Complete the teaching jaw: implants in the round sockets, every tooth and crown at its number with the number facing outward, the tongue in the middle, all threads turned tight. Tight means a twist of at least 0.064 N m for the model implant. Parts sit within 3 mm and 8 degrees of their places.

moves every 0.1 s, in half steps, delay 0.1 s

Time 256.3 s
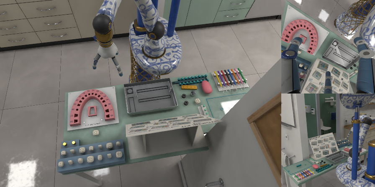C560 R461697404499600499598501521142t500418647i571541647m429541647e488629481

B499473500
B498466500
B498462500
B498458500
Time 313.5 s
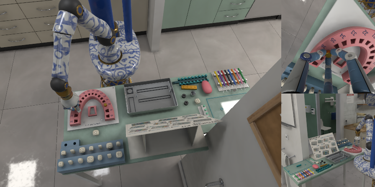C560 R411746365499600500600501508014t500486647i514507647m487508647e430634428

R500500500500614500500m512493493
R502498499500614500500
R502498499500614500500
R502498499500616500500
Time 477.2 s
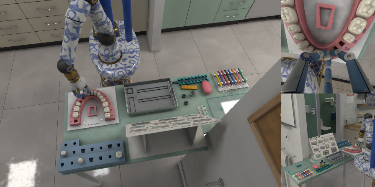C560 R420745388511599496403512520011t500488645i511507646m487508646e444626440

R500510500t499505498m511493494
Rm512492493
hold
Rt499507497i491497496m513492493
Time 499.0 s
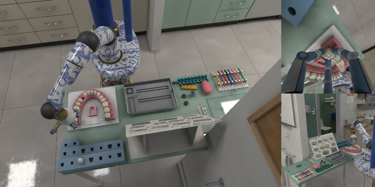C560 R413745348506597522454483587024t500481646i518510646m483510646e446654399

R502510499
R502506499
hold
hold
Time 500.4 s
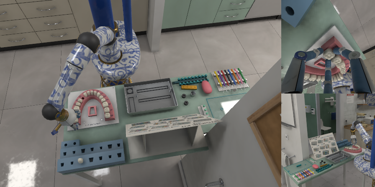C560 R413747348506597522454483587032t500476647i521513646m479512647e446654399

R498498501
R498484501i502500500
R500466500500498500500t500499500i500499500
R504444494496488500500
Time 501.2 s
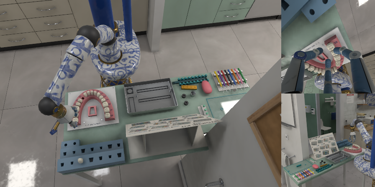C560 R415732339500599514428490569034t500476647i522512646m479512647e448650402

R533474407480400510500
R531476410484400513500
R532476408487400518500
R533476402490400525500
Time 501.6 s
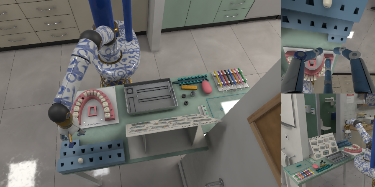C560 R423725318487599497401487502034t500475647i522513646m479512647e450655398

R534478404494404528500
R530494413497420524500
R523512430497440521500
R513528460498462514500
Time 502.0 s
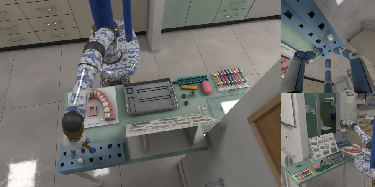C560 R430722298476595482424469442034t500475647i522513646m479512647e453667390

R504532487497480508500
R499524498497492504500
R500512500
hold
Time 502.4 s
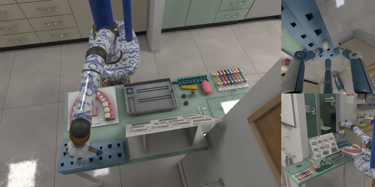C560 R431728295473594477435465433034t500475647i522513646m479512647e454667390

R500502500
hold
hold
R499506498
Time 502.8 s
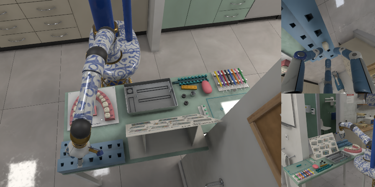C560 R431728295473593477435465433034t500475647i522513646m479512647e454667390

R499516498
R499524498
R500528500502500499500
R500526500
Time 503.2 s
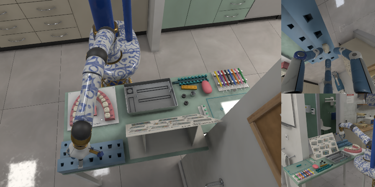C560 R431733295473594478435465433034t500475647i522513646m479512647e454669389

R500524500
R500516500
R498510501
hold
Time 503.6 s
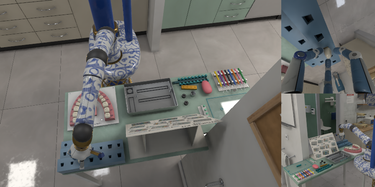C560 R431737294473594478435465433034t500475647i522513646m479512647e454670389

R500502500
hold
hold
R500498500t500503500i498499500m503498499
Rt500505500i496498500m505497499
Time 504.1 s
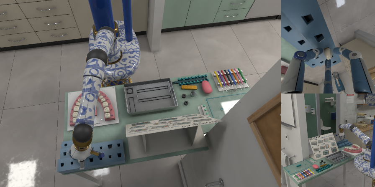C560 R431737294473594478435465433033t500476647i521512646m479512647e454670389

Rt500505500m505497500
Rt500505500i496498500m504498500
Rt500505500i496498500m504498500
Rt500505500i496498500m505498500
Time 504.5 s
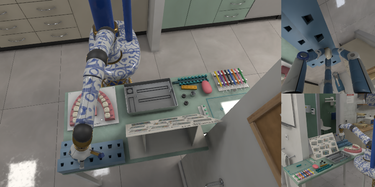C560 R431737294473594478435465433021t500483647i517510646m484509647e454670389

Rt500505500i496498500m504497500
Rt500501499i499499499m502499499
Rt500505497i494496497m506496496
Rt500509495i489493494m512493493
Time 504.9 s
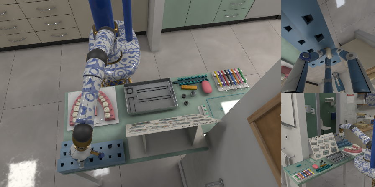C560 R431737294473594478435465433017t500484647i516509646m486508647e454670389

Rt500511494i486492492m513492492
R500492500t500510495
R500484500i487493493
R498476501m512494493
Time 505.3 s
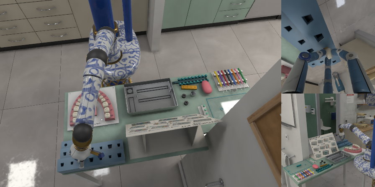C560 R431736294473594478435465433015t500486646i515509646m487507646e454669389

R498470501
R500462500
R500458504500498500500
R497454520500494500500
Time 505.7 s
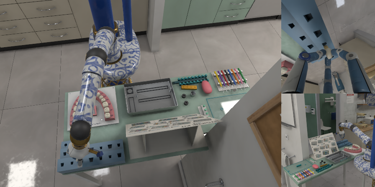C560 R431728295474594477435465432015t500486646i515509646m487507645e453667390

R494452541502490499500i487492493m512495494
R489468575502482499500
R485490604504476498500
R485498620504474498500
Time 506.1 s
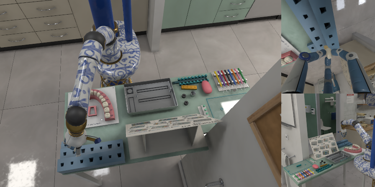C560 R428721310477594475445466424015t500486646i515509646m487507645e453647405

R482502624504470498500
R480502624504468498500
R481502622504466498500m512496495
R481504622504466498500
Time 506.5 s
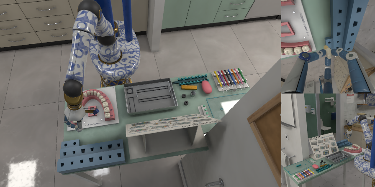C560 R424722337484594470465467413015t500486646i515509646m487507645e448631428

R481504622504466498500
R481502622502468499500
R481502622500468500500
R481502622500470500500
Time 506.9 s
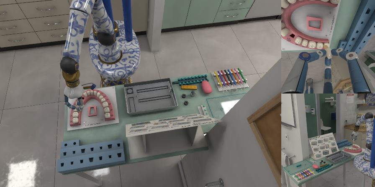C560 R420723363492594466488466407015t500486646i515509646m487507646e447623451

R481506617502474499500i487491493m513497494
R484526591503478501500
R490546559503484501500
R495554530502492499500
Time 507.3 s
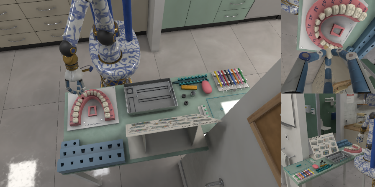C560 R416728384497594465505465406015t500486646i515509646m488508646e449622464

R498550510
R498534501t500508497i487492493m511496495
R499518498t500509496i486491492m512496494
R500506500t500507497i488492493m510497495
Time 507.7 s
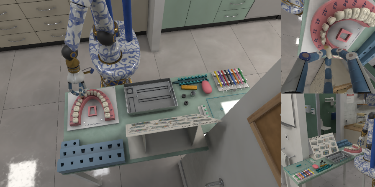C560 R416736385498594466505466406015t500486646i515509646m488508646e447622459

Rt500505497i490493494m508498496
hold
Rm508498497
hold
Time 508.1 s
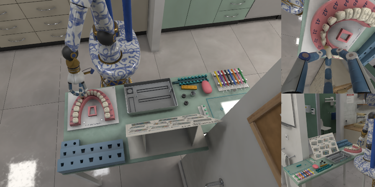C560 R416736385498594466505466406015t500485646i516508646m488508646e447623458

R499502503498500496500
R497506504498500492500
R497508504498500492500
R498510501
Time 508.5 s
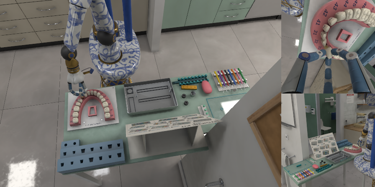C560 R416738385502594465504465407016t500485646i516508646m487508646e446623457

R500510500
R500510500i489494494
R500512500
R500512500
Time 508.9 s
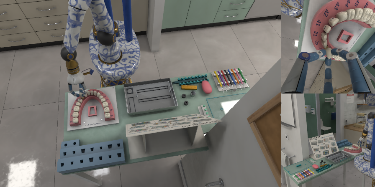C560 R416740385502594465504465407015t500485646i515508646m487508646e446623455

R500510500
R500510500
R500510500
R500510500
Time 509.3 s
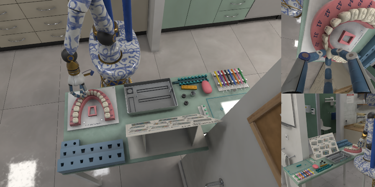C560 R416743385502594465504465407016t500485646i515508646m487508646e445623453

R500510500
R500510500
R500510500
hold
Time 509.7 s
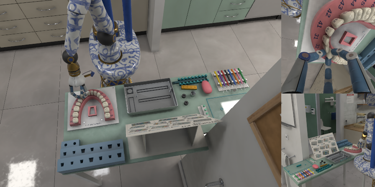C560 R416745385502593465504465407016t500485646i515508646m487508646e444624450

hold
Rt501505499i490495495m506497497
Rt500502499i496498498m503499499
Rt500499500i501500500m499500500
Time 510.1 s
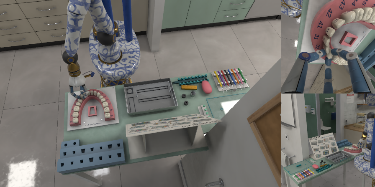C560 R416745385502593465504464407016t500485646i516509646m487508646e444624450

Ri501500500m499501500
Rt500498500i501501500m498501500
Rt500498500i501501500m498501500
hold
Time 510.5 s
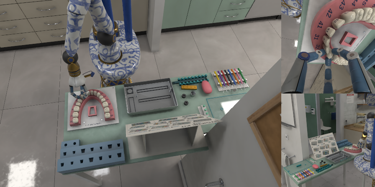C560 R416745385502593465504464407020t500483646i518510646m486509646e444624450

hold
Ri499500499m499501500
R499486498
R500470500i499499500m499502501
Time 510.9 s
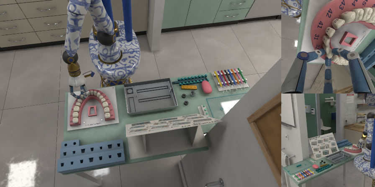C560 R416744385502593464504464407021t500482646i517510646m485509646e444624451

R513454500501496502500t500499500m498501501
R529444499502492504500t500498500i500500501
R563458500502486504500
R601482500503482505500m499500500
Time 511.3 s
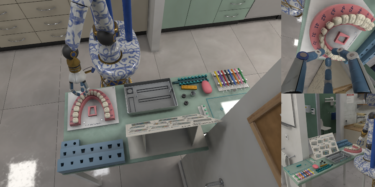C560 R423734385502594465510465407023t500481646i517509646m483510647e449622463

R619496500505478506500
R622500501505476504500i500501500
R623502500505474504500
R624502502505472504500
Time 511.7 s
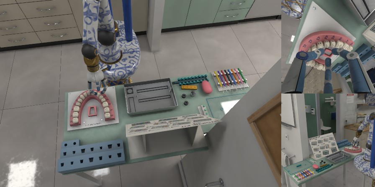C560 R450733386502595469528469409024t500480646i517510647m483510647e453622468

R624500502505470504500
R624502502506470504500
R623502500506468504500t500499501
R625502499506466504500
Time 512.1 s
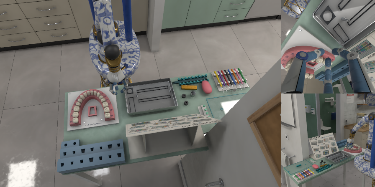C560 R477733387504596473549474417024t500480646i517510647m483510647e455622464

R626502501506466504500
R628502505505466502500
R625502508505466502500
R624502511505464502500
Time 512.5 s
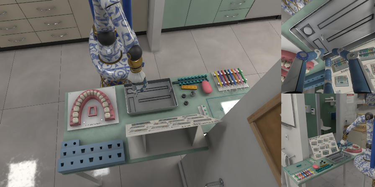C560 R505734388506597478570480431025t500479647i517510647m483510647e458624451

R625502513504464503500
R624502515504464503500
R624502518505464502500
R624502518504466500500e548534435
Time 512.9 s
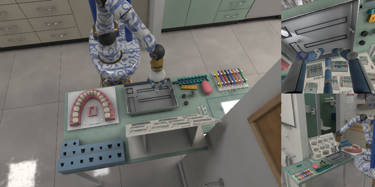C560 R533734392508598483586485452025t500479647i517510647m483510647e468629437

R622502519503468501500
R622502519503468501500
R624500520502468499500
R621500517502470499500
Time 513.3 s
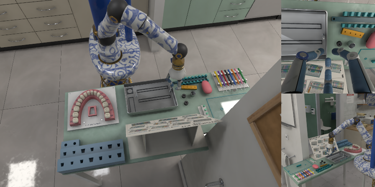C560 R560734397510599487596487474025t500479647i517510647m483510647e483639425

R619502518504470498500
R622502519502470499500
R624502520501474497500
R624502518501476497500
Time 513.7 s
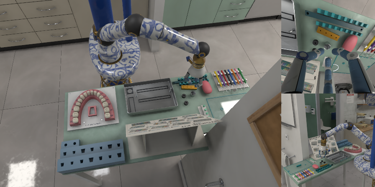C560 R587734402511599491599488494025t500479647i517510647m483510647e502654422

R608510514501478497500
R585522513500482496500
R554530509498488496500
R524538503499494498500
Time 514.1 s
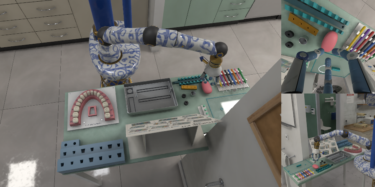C560 R605738405512599494599488507025t500479647i517510647m483510647e518672426

R506530499
R501516497
R499508498
hold
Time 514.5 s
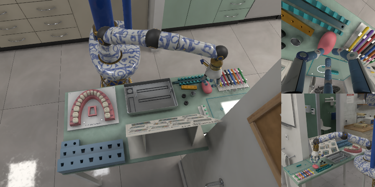C560 R606743405513599494599488508025t500479647i517510647m483510647e519674426

hold
hold
hold
R500504500500498500500t500496500i504502500m496502500
R501508502500496500500t500491500i509505500m491505500
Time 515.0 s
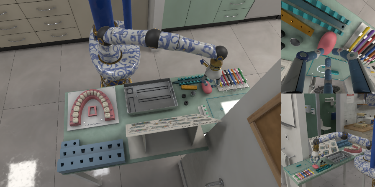C560 R606743405513599494599487509026t500478647i518511647m482510647e519674425

R503510501500496500500t500486500i513507500m487507500
R503510501499496498500t500484500i515508500m485509500
R500516500t500484500i515508500m485509500
R500524500
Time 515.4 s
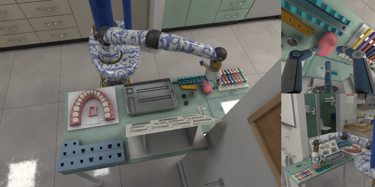C560 R607746405514599494598487511062t500460647i533519647m466519647e519675425

R500532500
R500532500
R498524501
R500516500
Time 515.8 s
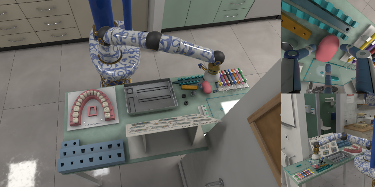C560 R607753405514599494598487511074t500455647i539522647m461523647e519677424

hold
hold
hold
Rt500506500i496498500m504497500
hold
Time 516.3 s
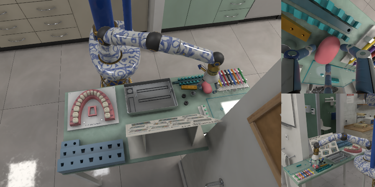C560 R607754405514599494598487511074t500455647i539522647m461523647e519677424

Rt500506500i496498500m504497500
Rt500506499i496498500m505498500
Rt500503499i498499499m503499499
Rt500507498i492495498m508495498
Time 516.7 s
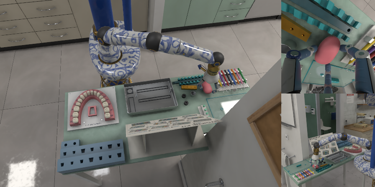C560 R607754405514599494598487511065t500461647i536521647m464521647e519677424

Rt500511497i487492496m513491496
Rt500512497i485491496m514490496
R498496501t500512497i488492497
R498488501t500513497i492492498m511490497
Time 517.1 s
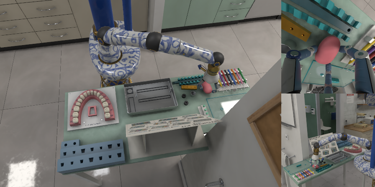C560 R607754405514599494598487511059t500461647i531520645m468520646e519677424

R500482500m507492498
R500474500i493491498
R500466500
R500460500t500512497i493490498m505492498
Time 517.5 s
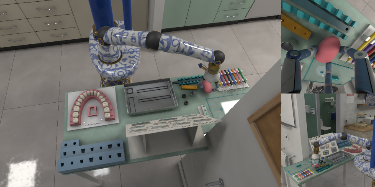C560 R607749405514599494598487511057t500462647i530520646m471519646e519675425

R497450499
R493434499i494489497m505491498
R465438493501500502500e466458486
R422460484
